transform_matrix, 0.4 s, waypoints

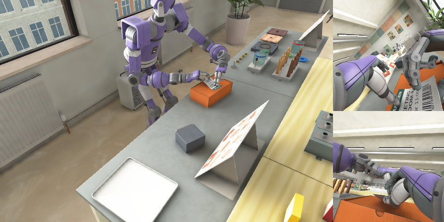R 493 50 119, 62 66 -42, 58 -3 81, 19, tips 13 29 124, 23 62 125, 6 63 125, -10 42 59. L 590 22 127, 27 -50 -82, -39 73 -57, 87, tips 16 3 125, 23 -99 125, 7 -99 125, -10 -40 66. Base. Camera 1268 -1080 925, -57 54 -62, 71 70 -3
right matrix: -0.527 0.581 0.621 0.493 0.750 -0.027 0.661 0.050 0.401 0.814 -0.421 0.119; gripper: 0.019; thumb: 0.013 0.029 0.124; index: 0.023 0.062 0.125; middle: 0.006 0.063 0.125; ring: -0.010 0.042 0.059
left matrix: -0.882 -0.387 0.270 0.590 -0.472 0.728 -0.497 0.022 -0.004 -0.565 -0.825 0.127; gripper: 0.087; thumb: 0.016 0.003 0.125; index: 0.023 -0.099 0.125; middle: 0.007 -0.099 0.125; ring: -0.010 -0.040 0.066
base: 0.000 0.000 0.000

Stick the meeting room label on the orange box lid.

right matrix: -0.527 0.581 0.620 0.485 0.749 -0.027 0.662 0.051 0.401 0.814 -0.421 0.124; gripper: 0.044; thumb: 0.017 0.012 0.123; index: 0.023 0.071 0.125; middle: 0.006 0.072 0.125; ring: -0.010 0.041 0.065
left matrix: -0.883 -0.384 0.271 0.590 -0.470 0.726 -0.502 0.021 -0.004 -0.571 -0.821 0.121; gripper: 0.092; thumb: 0.014 0.008 0.124; index: 0.023 -0.098 0.125; ring: -0.010 -0.040 0.065
